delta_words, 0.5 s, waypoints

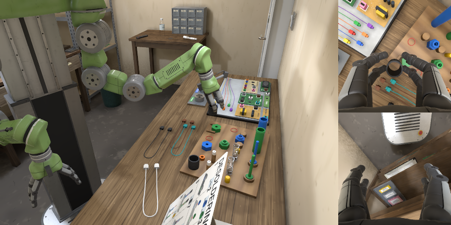R -414 633 555, 0 100 0, 78 0 63, 126, tips 18 -74 147, 18 74 147, -18 74 147, -18 -74 147. L 198 512 913, 34 94 5, 17 -1 -99, 29, tips 18 23 147, 18 -22 146, -18 -26 147, -18 26 147. Base. Camera 1427, -1 51 86, 100 3 0

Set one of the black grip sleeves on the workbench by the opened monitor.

R right 0 L left 41 down 39 away 98 ccw 7 open 1t500500500i500500500m500510497r500490497 B500500500
